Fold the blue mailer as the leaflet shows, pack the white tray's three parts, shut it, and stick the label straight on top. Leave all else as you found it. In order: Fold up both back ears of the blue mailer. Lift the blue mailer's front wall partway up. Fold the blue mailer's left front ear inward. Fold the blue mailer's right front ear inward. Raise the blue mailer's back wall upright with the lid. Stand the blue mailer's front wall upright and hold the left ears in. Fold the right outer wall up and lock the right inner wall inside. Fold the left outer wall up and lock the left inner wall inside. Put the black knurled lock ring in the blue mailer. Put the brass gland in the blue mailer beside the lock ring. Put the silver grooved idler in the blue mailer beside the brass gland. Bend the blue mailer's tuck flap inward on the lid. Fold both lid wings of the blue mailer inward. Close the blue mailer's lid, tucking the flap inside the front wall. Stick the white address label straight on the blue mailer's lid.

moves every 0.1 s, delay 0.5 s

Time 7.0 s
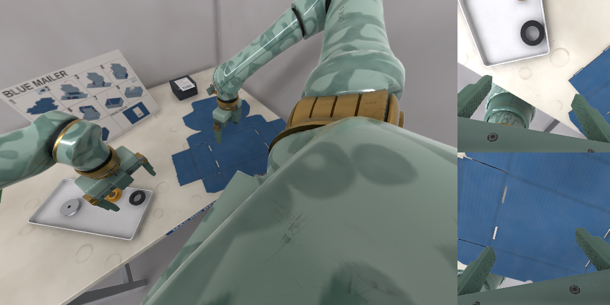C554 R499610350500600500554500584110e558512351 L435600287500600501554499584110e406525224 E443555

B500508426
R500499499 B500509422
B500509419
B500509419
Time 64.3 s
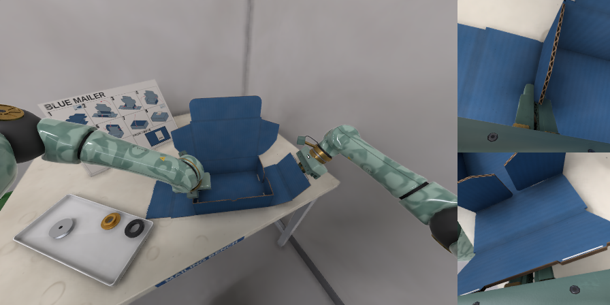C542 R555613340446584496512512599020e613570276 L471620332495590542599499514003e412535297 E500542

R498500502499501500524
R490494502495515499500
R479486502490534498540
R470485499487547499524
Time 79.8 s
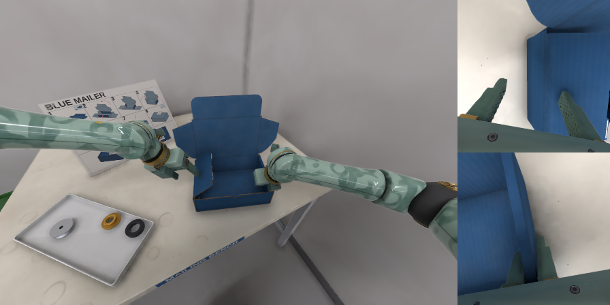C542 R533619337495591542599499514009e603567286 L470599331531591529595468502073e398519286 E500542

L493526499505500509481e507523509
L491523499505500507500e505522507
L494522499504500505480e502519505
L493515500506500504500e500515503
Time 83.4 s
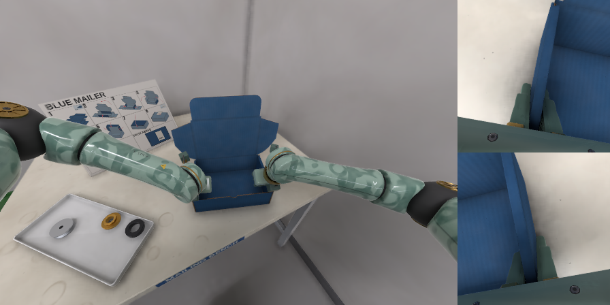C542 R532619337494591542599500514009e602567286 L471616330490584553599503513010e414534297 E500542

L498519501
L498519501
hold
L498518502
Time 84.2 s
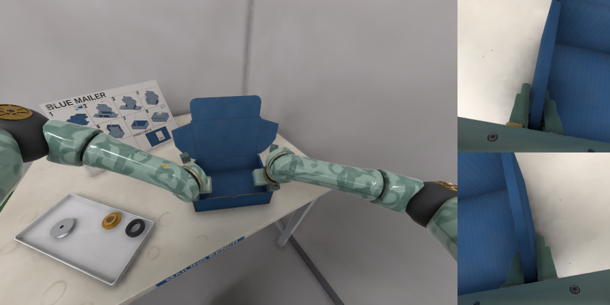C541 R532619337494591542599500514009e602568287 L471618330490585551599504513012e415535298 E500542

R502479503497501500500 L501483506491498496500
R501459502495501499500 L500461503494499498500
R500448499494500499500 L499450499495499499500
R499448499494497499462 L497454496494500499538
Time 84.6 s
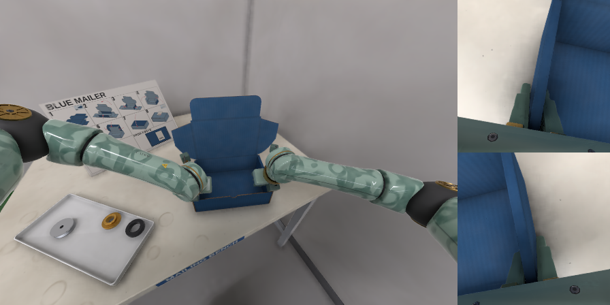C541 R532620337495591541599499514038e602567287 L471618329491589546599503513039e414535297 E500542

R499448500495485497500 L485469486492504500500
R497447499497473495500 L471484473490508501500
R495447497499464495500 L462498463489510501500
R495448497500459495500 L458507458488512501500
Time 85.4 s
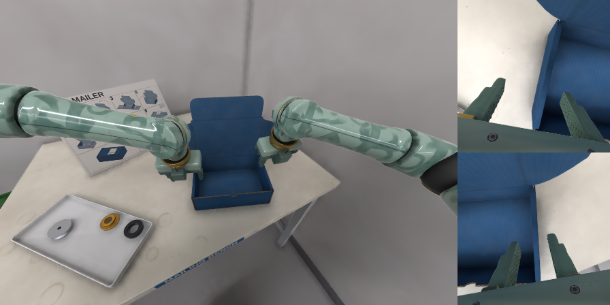C542 R532586336492595530592496539015e601546292 L463596322497597525600501506077e398520286 E500542

R497450503501459495500e480477508 L456511456488512501500
R497452512501463496500e476476508 L458510459489511501500
R498462526502475499500 L474507474492507501500
R498473539502487501500 L490503490
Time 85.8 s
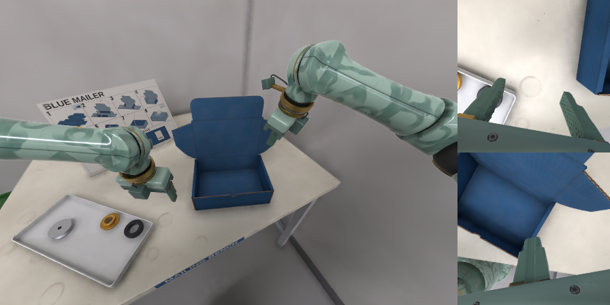C542 R530564335483596522551489585000e599536293 L445600305499600510599502488077e380525271 E500542

R500481548502496503500
R500486547502500504500
R500492528 L500500499
R500498510
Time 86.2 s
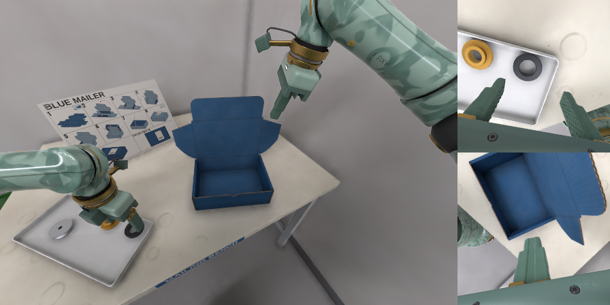C542 R529543339480597513497486599000e590526297 L428604288499600495596500472077e369531254 E500542

hold
hold
hold
hold
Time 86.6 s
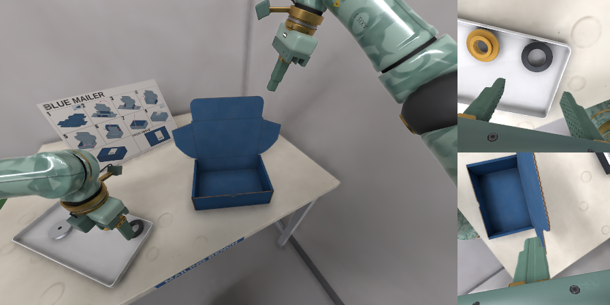C542 R528535357474596512490485598000e575522299 L427605287498600493596500471077e369531254 E500542

R500500499 L500499498
R500499498
hold
L499500499
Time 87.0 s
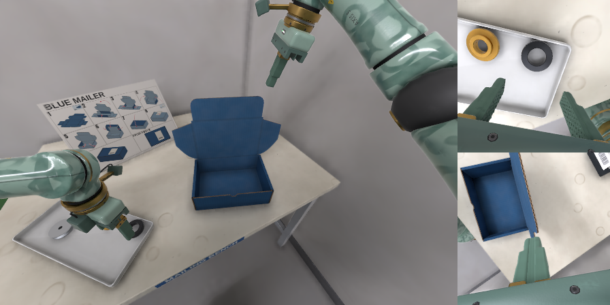C542 R528535358475596514491484598000e575522300 L427605287498600493596500471077e369531254 E500542

hold
hold
L503511510500501500490
L505523519500502500500
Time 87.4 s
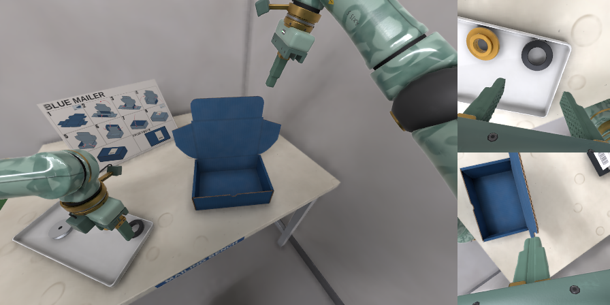C542 R528535357475596514491483598000e576522300 L427604287498600493596500471077e369531254 E500542

L505527521500503500500
L504526517
L503523509501501500500
L501519503501501500460
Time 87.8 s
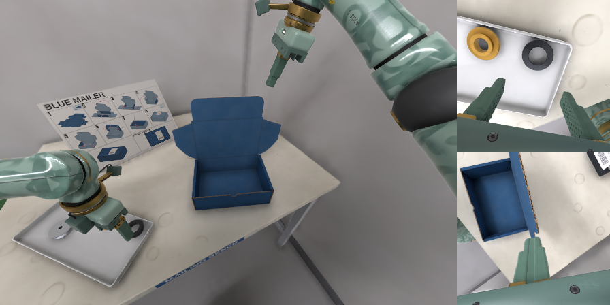C542 R528535357475596514491483598000e576522300 L427606288498600493596500471067e370532255 E500542

L500510500501500500460
L499505500501500500490
L499504499500500500490
L499504499500500500490
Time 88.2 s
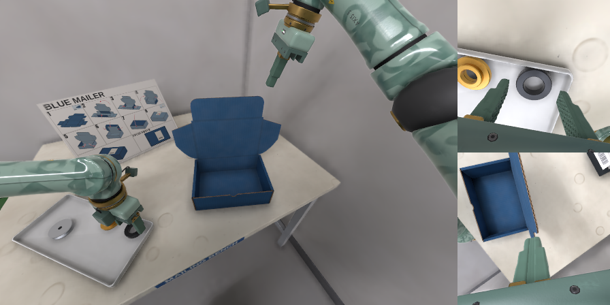C542 R528535357475596514491483598000e576522300 L429617295498600493595500468067e374535264 E500542

hold
hold
hold
hold
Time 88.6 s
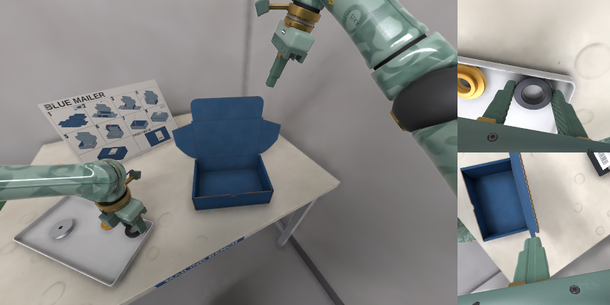C542 R528535358475596514491483598000e575522300 L429619296497600494595500468050e374536264 E500542

L502481501
L506461506500501500500
L519456521500506500500
L533465535499510500500e531475537
L541473546500513500500e541477544
L543478550500513500500e545484542
L545480547501513500500
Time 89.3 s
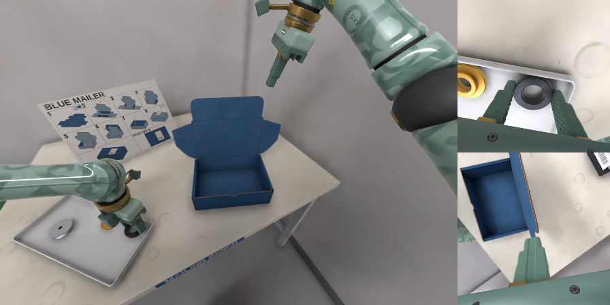C542 R528535357475596514491483598000e576522299 L430612297498600494594500467050e374533263 E500542

L549483542501511499500
L557488531501507499500
L563494520501504500500
L567498512
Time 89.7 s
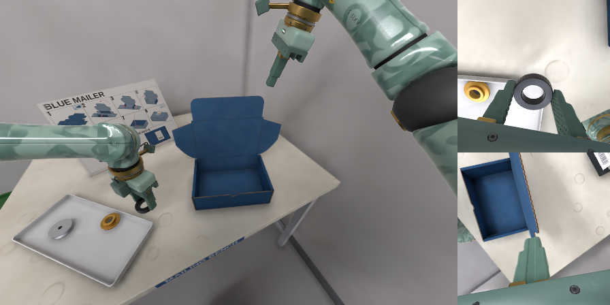C542 R528535357475596514491484598000e575522299 L443600311496600493589500454050e389524280 E500542

L568499510
L568500509
L567500509
L567502509
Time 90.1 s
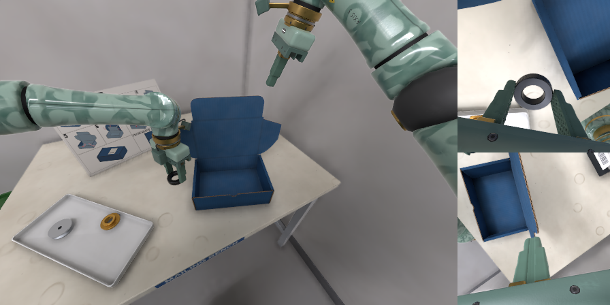C542 R528535357475596514491483598000e576522299 L469594328495600493581500442050e412522294 E500542

L563507509
L544524506
L522541503
L506549501e512529498
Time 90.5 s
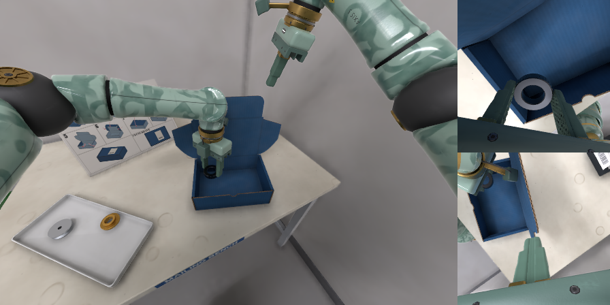C542 R528535357475596514491483598000e576522299 L494594332495600493581500441050e439524300 E500542

L499547500
L498536500
R500500499 L498524500501500500519
L499511500
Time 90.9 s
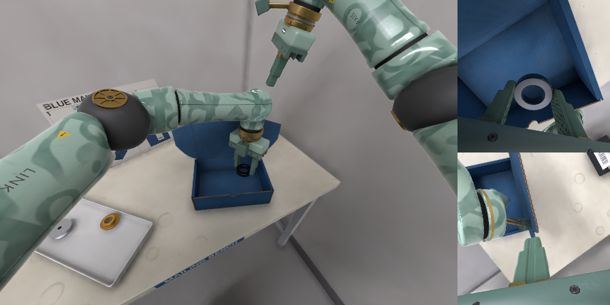C542 R528535357475596514491483598000e575522300 L516601335495600493581500441050e460535299 E500542

hold
hold
hold
hold
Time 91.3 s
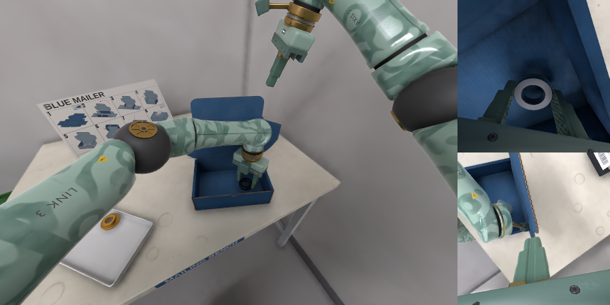C542 R528535357475596514491483598000e575522299 L517619335496600494581500442050e463544298 E500542

L500478500
L500456500
L498446499
L493450498e488466501
L475464496
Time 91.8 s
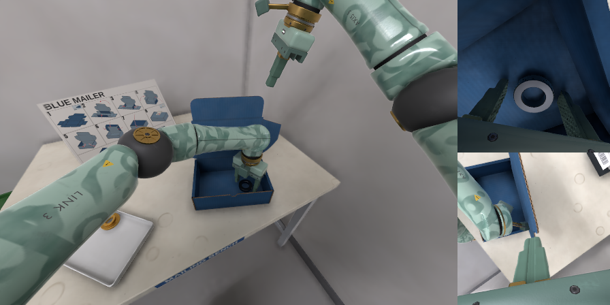C542 R528535357475596514491483598000e575522300 L517621336495600494581500442069e463545298 E500542

L453479493
L439491491
L435497489
L434500489
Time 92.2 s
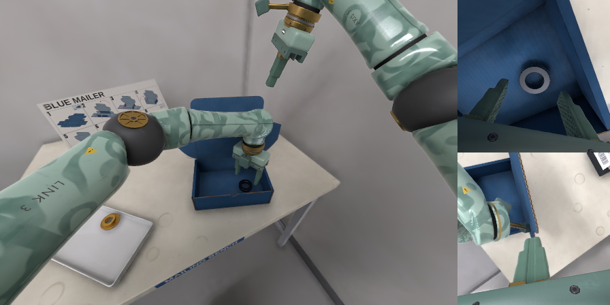C542 R528535357475596514491483598000e576522300 L516603335496600495581500441069e459533299 E500542

L434500489
L434501488499499500500
L434502486499499500507
L437504481499497500500e445498474
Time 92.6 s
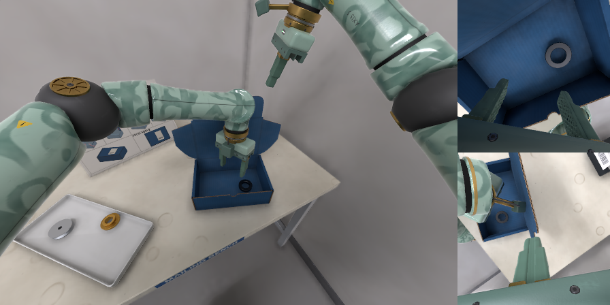C542 R528535357475596514491483598000e576522300 L494595332496600495581500441069e435524300 E500542

L441506475500495500500
L443507471501493500500
L444508468501492500500
L445509467501491500500
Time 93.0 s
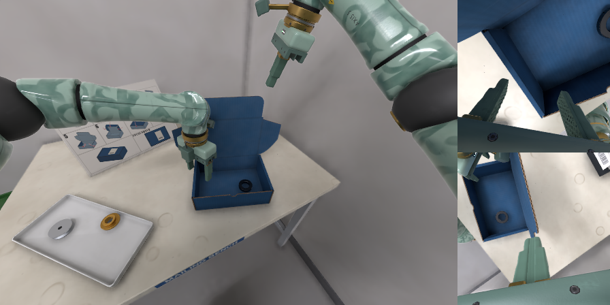C542 R528535357475596514491483598000e576522300 L470595328497600495581500442069e408523293 E500542

L445510467501491500500
L445510468501492500500
L445509467501492500500
L445509467501491499500
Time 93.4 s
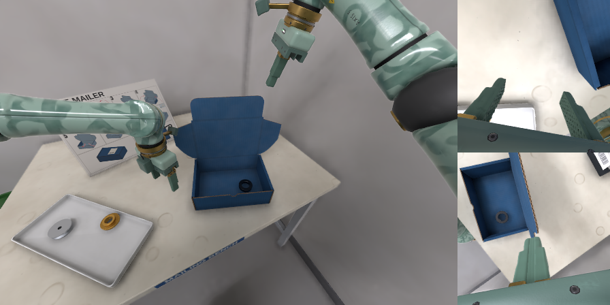C542 R528535357475596514491483598000e576522299 L442598316498600497586500450076e386524277 E500542

L449509469501492499500
L468506480500495500500
L488503492
hold
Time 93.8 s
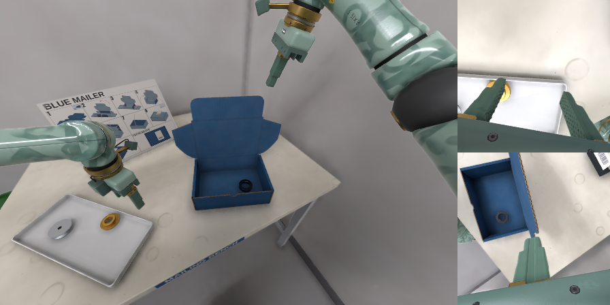C542 R528535357475596514491483598000e576522299 L422601304499600499591500459076e369531254 E500542

hold
L501512507500500501494
L503524514
L504528515
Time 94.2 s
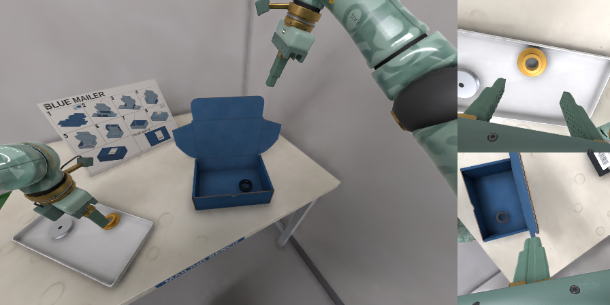C542 R528535357475596514491483598000e576522300 L406604294501600501595499468076e364538236 E500542

L503526511
L501522505
L500517501500500500460
L500510500500500500460
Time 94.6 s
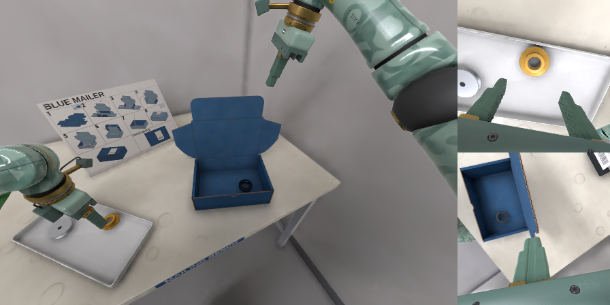C542 R528535357475596514491483598000e576522300 L407609297500600500595500468070e365538241 E500542

L500503500501500500460
hold
L500503499500500500500
hold
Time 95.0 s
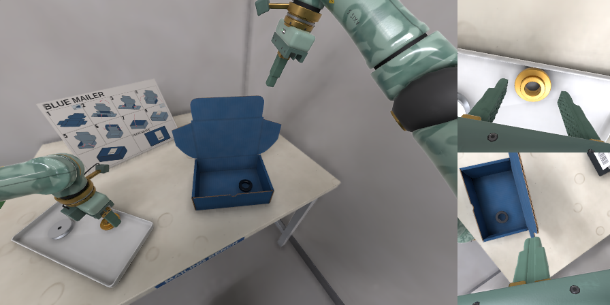C542 R528535357475596514491483598000e576522300 L407619300500600500595500468041e366539247 E500542

hold
L502482500
L508462503500501500500
L526458513500504500500
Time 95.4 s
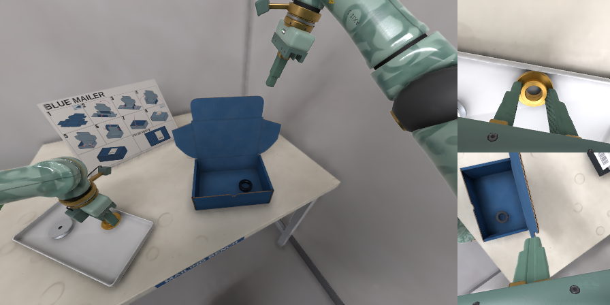C542 R528535357475596514491483598000e575522300 L407619300500600500595500468034e366539247 E500542

L544467522500508500500
L555477529500510500500
L558482531500510500500
L559484531500510500500
L559484530501510499500
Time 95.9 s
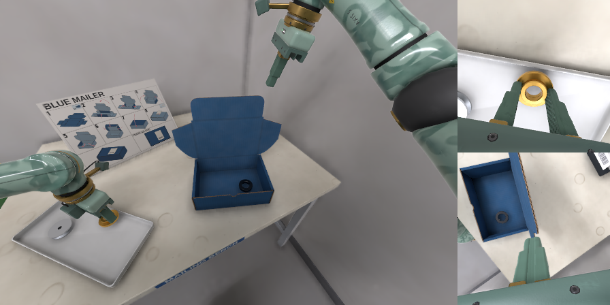C542 R528535357475596514491483598000e576522299 L410609301500600501594500467034e367536249 E500542

L560485529501510499500
L561486527501509499500
L564490522e555490535
L565495516501502500500
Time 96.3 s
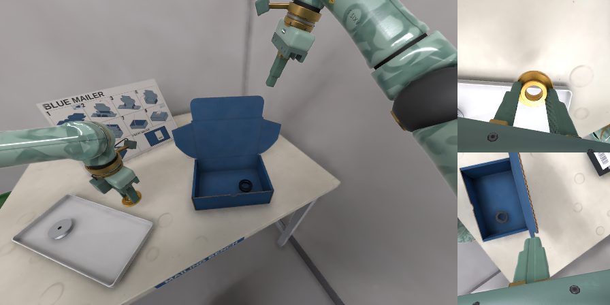C542 R528535357475596514491483598000e576522299 L432600313499600500589501454034e381528272 E500542

L566498512501501500500
L567499511
L567501511
L562507510
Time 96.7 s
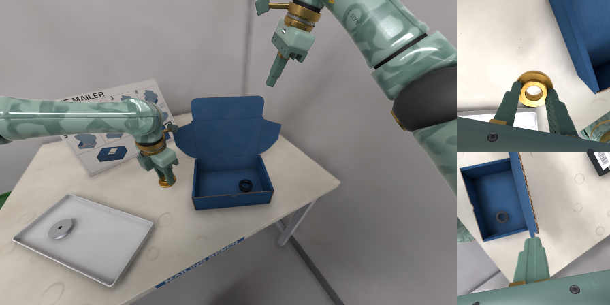C542 R528535357475596514491483598000e576522299 L458595325500600500582500443034e402524289 E500542

L542524506
L520540503
L504548501
L499545500
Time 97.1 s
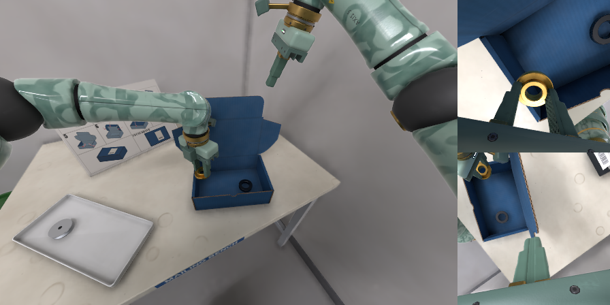C542 R528535357475596514491483598000e576522299 L486594331499600499581500442034e428524299 E500542

L498534500
L499523500501500500533
L499511500
hold
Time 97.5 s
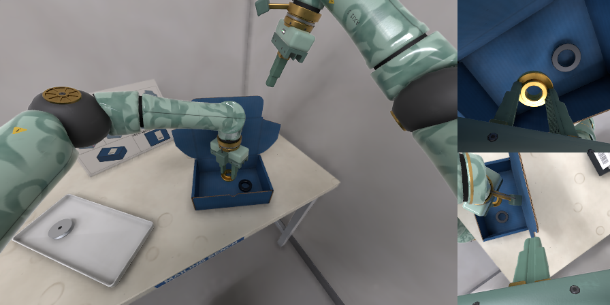C542 R528535357475596514491483598000e575522299 L501607334499600499581500442034e440535301 E500542

hold
hold
hold
L499482499
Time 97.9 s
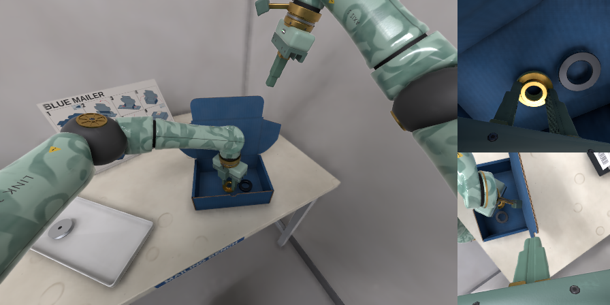C542 R528535357475596514491483598000e576522300 L501619334500600501581500442060e441541302 E500542

L498460499e496471499
L497446500e495463498
L491448498e489466496
L471464495e469474494
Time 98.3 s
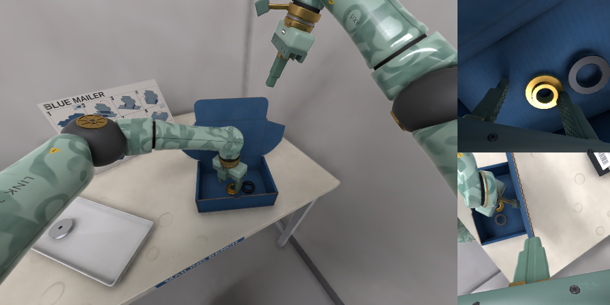C542 R528535357475596514491483598000e576522300 L501619334501600500581499442067e440542302 E500542

L449480492
L436493489
L432497488499500500509
L432500486
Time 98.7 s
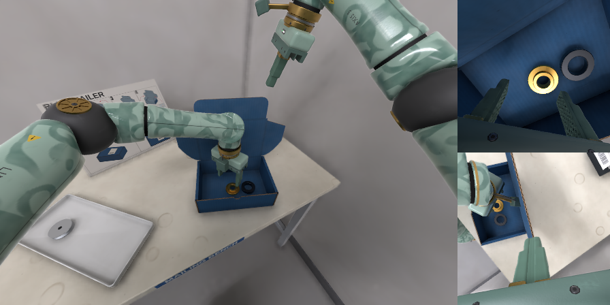C542 R528535357475596514491483598000e575522300 L500603334500600501581500442067e437529301 E500542

L433502484
L435504481499501500500
L437505477499502500500
L438506475500503500500
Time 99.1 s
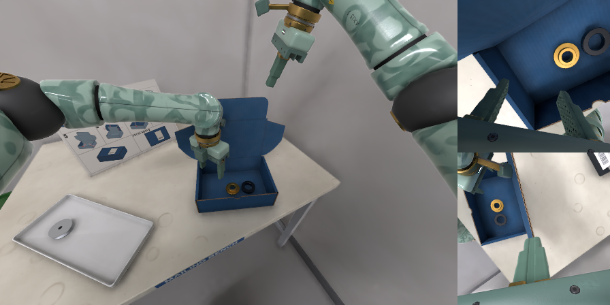C542 R528535357475596514491483598000e576522299 L480595330500600501581501442067e414524295 E500542

L439506474500503500500
L439506474500502500500
L438506474500502500500
L438506474500503500500
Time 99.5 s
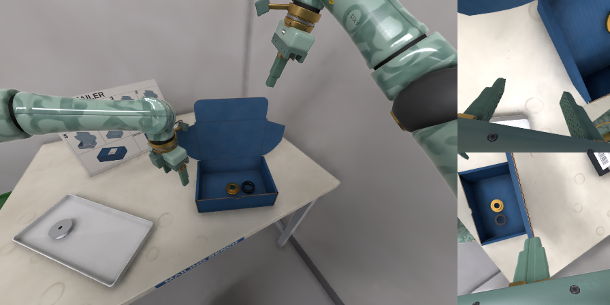C542 R528535357475596514491483598000e576522299 L449596322501600501580500440076e390526281 E500542

L439506474500503500500
L439506475500503500500
L438507475500503500500
L438507474501502500500
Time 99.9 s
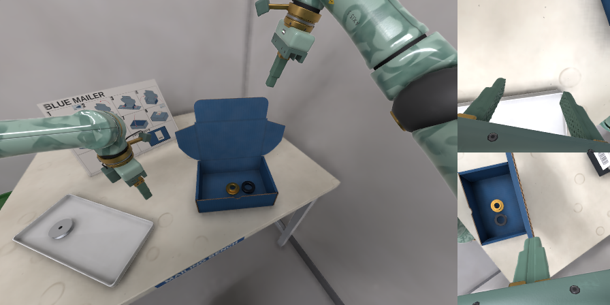C542 R528535357475596514491483598000e576522300 L427599313502600502578500438076e372532260 E500542

L438506474501502500500
L438506474500502500500e500513455
L443506475500503500500e502513464
L464504484e502509478
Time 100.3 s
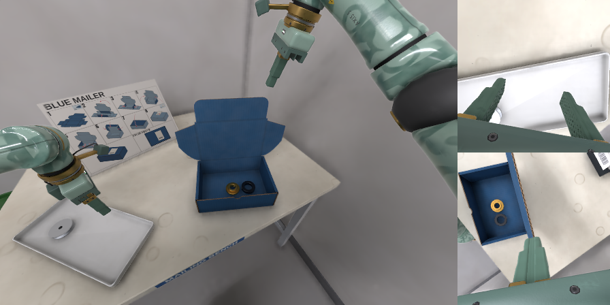C542 R528535357475596514491483598000e576522300 L401601302503600503575500434076e364539236 E500542

L486501493
hold
L500500500
L501502501500500500508
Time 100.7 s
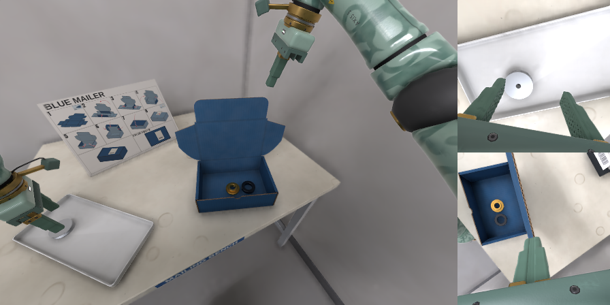C542 R528535357475596514491483598000e576522300 L376603292504600504573500432076e363544217 E500542

L505512506
L510522511
L512527512
L509525510
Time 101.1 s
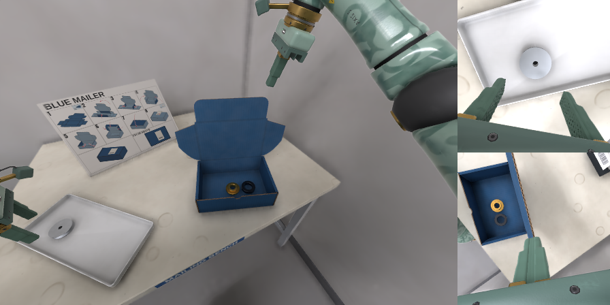C542 R528535357475596514491483598000e575522299 L370604289503600504572500431076e363545215 E500542

L505522505
L502517501501500500460
L500510499500500500460
L500503500500499500460
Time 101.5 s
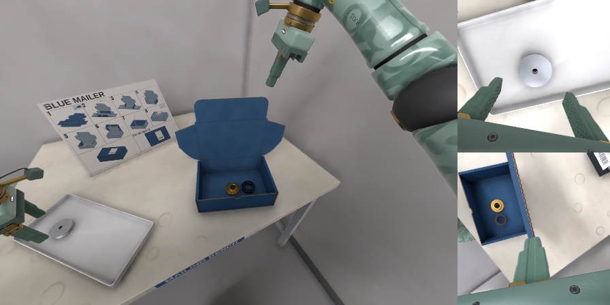C542 R528535357475596514491483598000e576522300 L372611292504600504572500431084e363544220 E500542

L500500500500500500490
L500500499500500500490
L500500499500500500490
hold
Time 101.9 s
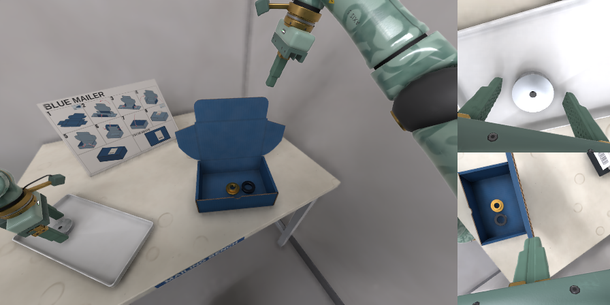C542 R528535357475596514491483598000e576522300 L374619294504600504572500431058e363543224 E500542

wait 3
L503478500
L510459502
L530460509
L551473516
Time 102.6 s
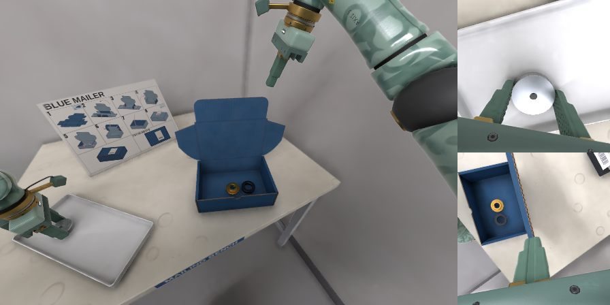C542 R528535357475596514491483598000e576522300 L374619294504600504572500431054e363543224 E500542

L562483521
L564488523500500500500e506484549
L565489522e512481553
L565489522e518479556
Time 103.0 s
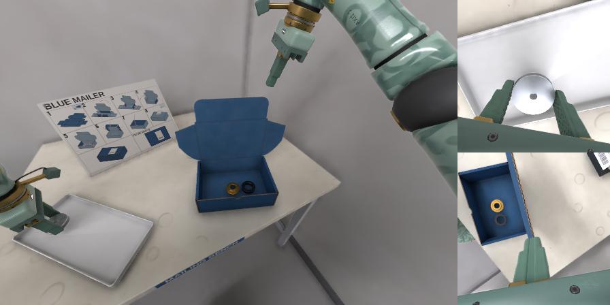C542 R528535357475596514491483598000e576522300 L380608296504600504573500431054e363542224 E500542

L566490522
L565489523
L566489523
L566489523
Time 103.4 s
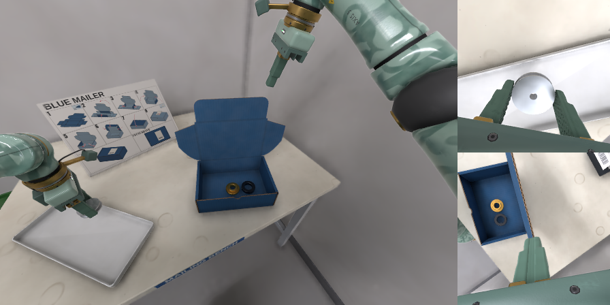C542 R528535357475596514491483598000e576522300 L406602305503600504573500431054e365536244 E500542

L566490522
L566491521501500500500
L567493519e555489539
L568495517e558491534
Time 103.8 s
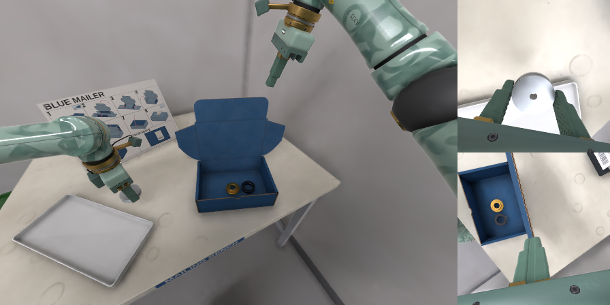C542 R528535357475596514491483598000e576522299 L433598315503600503573500431054e378528268 E500542

L568499515e558496528
L564505513
L546522509
L524540504
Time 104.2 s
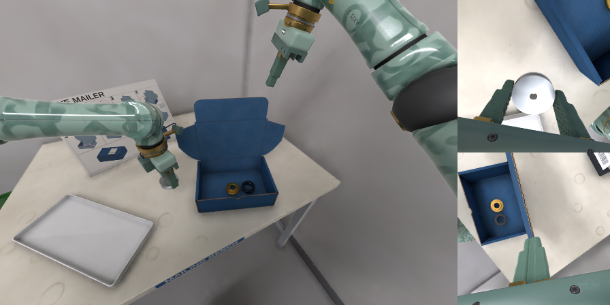C542 R528535357475596514491483598000e576522300 L465595325503600503573500431054e399524287 E500542

L507549502
L501547501
L500536500
L499523500501500500527
